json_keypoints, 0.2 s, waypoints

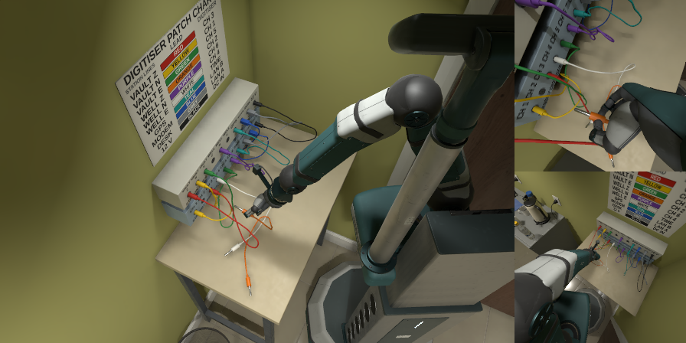R 113 510 1009, -35 76 -54, 57 -29 -77, 2, tips 18 34 106, 19 56 107, 6 45 63. Base. Camera -418 452 2004, 57 2 -82, -3 -100 -4
{"arm": {"points": [155.6, 418.5, 1074.6, 107.1, 513.0, 1017.7, 119.4, 506.8, 1001.0], "thumb": [17.5, 34.0, 106.4], "index": [18.7, 56.2, 107.1], "middle": [6.4, 45.0, 63.1]}, "base": [0.0, 0.0, 0.000]}

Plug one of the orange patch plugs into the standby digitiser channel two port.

{"arm": {"points": [170.1, 446.9, 1064.7, 127.1, 544.5, 1008.8, 138.0, 538.0, 992.8], "thumb": [19.9, 51.5, 96.4], "index": [21.6, 41.7, 97.6], "middle": [6.4, 45.2, 63.8]}}
